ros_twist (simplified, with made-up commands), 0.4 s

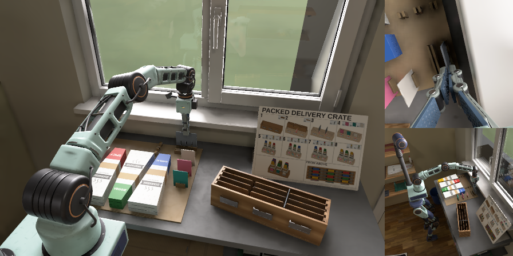R 712 -123 118, 2 0 -100, 100 0 2, 2. Base. Camera -342 -384 846, 82 18 -55, 21 -98 -1

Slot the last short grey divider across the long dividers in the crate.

twist: {linear: {x: -0.007, y: -0.001, z: 0.135}, angular: {x: 0.00, y: 0.00, z: 0.00}}
gripper: {position: 0.000}
cmd_vel: {linear: {x: 0.000, y: 0.000}, angular: {z: 0.000}}
